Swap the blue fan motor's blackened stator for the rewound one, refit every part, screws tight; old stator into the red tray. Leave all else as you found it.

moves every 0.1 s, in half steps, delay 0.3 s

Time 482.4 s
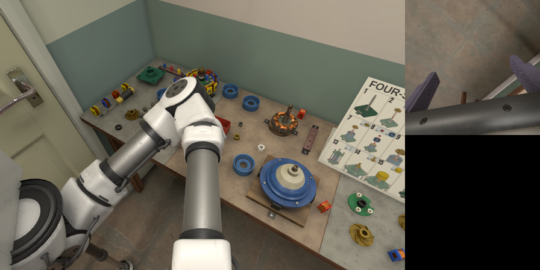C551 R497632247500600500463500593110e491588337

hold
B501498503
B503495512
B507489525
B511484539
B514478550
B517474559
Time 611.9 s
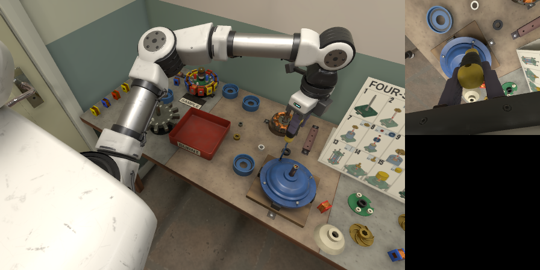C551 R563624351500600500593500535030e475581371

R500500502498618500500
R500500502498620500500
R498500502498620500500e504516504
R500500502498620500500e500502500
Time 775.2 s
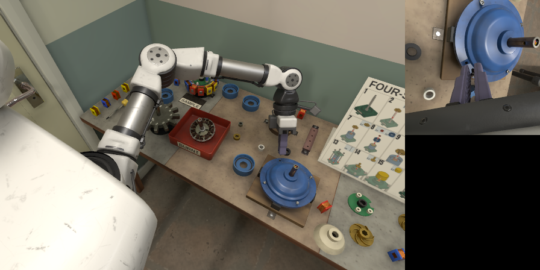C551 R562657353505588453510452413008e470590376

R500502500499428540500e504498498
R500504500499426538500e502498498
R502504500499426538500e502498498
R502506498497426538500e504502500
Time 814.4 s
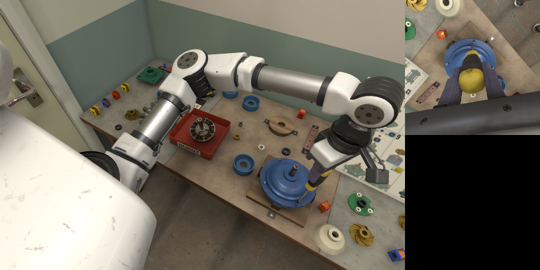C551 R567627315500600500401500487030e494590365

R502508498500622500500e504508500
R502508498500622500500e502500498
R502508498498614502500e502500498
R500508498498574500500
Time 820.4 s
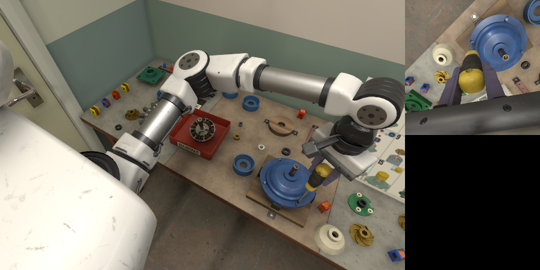C551 R567627315500600499465501594030e495590365

R500500500
R500494502500492500500
R500490502500452500500
R498492504502410500500
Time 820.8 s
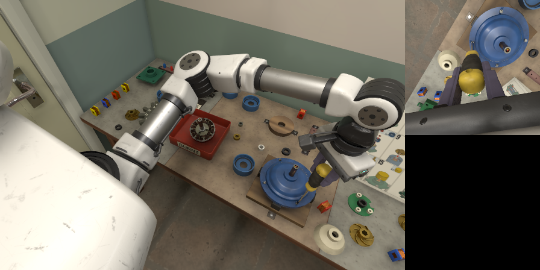C551 R567627315500600500470500596030e495590365

R498496502502386500500
R498498502500382500500
R498498502500380500500
R498500504500380500500e490482497
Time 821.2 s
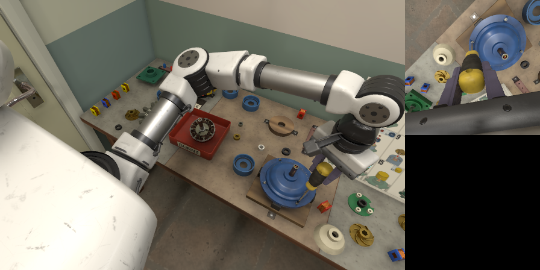C551 R567626315500600500434500575030e493585364

R498500502502380500500e494488498
R496500500502382500500e500502502
R496500498502382500500
R498500498500380500500e500506502
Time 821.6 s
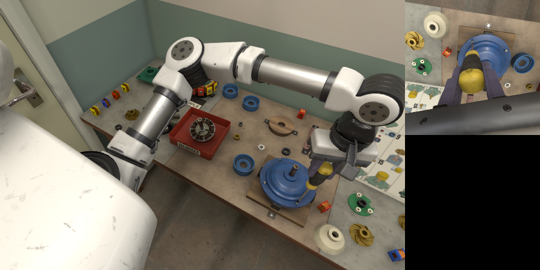C551 R567625316500600500401500488030e491581363

R498500500500380500500e498500500
R498500498500380500500e500508504
R498498498502380500500e498496500
R498500496502380500500e504506500
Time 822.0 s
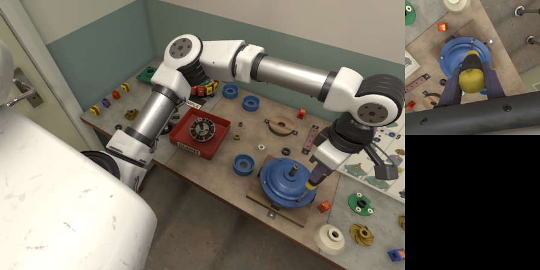C551 R566625315500600500435500424030e490581363

R500500496502380500500e500496498
R500500496500382500500e504504500
R500498498500382500500e500496498
R500500498500380500500e504506500
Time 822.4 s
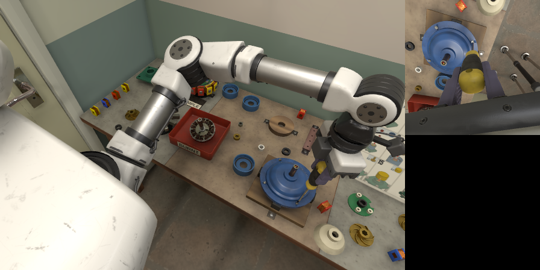C551 R566625315500600500516500401030e490581363

R502500498502380502500e502496496
R504500496502380502500e506504498
R504500498502380500500e502496496
R502504500502388500500
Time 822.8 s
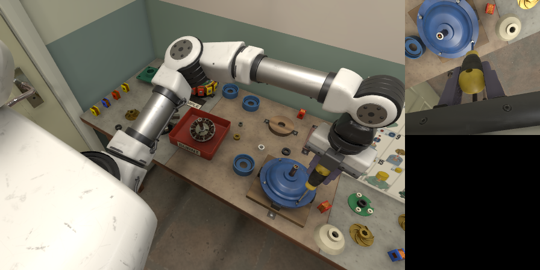C551 R566625314500600499585499447030e491581363

R500510500500428500500
R500514500500472500500
R500512500
hold
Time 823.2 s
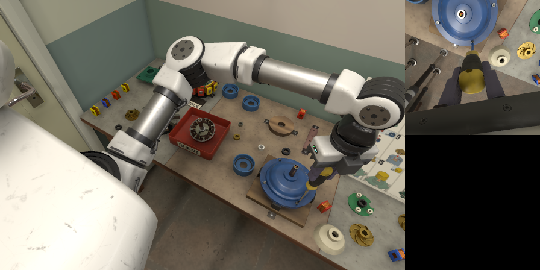C551 R567626314500600500596500527030e490579362

hold
R500508500498546502500
R498508500498592500500
R496508502498616500500
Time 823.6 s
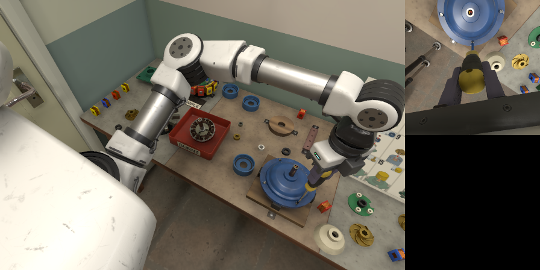C551 R567627314500600500596500529030e490579362

R496508502498618500500e511546515
R498508502498618502500e513546513
R498508502498618502500e513542509
R498508504498618502500e510532507
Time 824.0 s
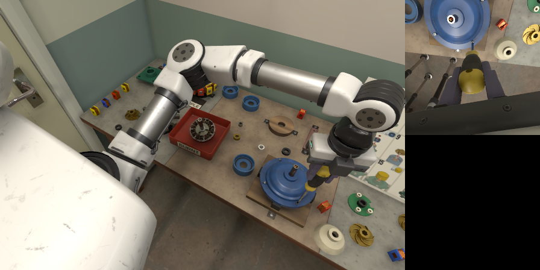C551 R566627314501600500587500450030e492585364

R498508504498620502500e500510504
R500508504498620502500e502508502
R500508504498618502500e496494500
R502508504498618502500e500502500
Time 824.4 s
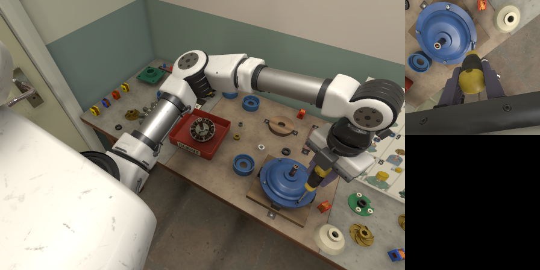C551 R566627314501600500531500405030e494590366

R502508504498618502500e502510502
R502508502498620502500e502504500
R502508502498620502500e504508500
R502508502500618500500e502504500
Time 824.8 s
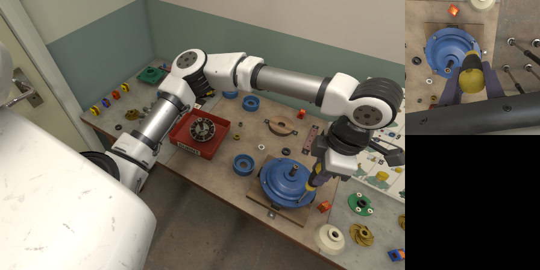C551 R566627315500600500442500418030e493590366

R502508502500618502500e502502500
R502508500498618502500e506510500
R504508500498620502500e502500498
R502508500500620502500e504502498
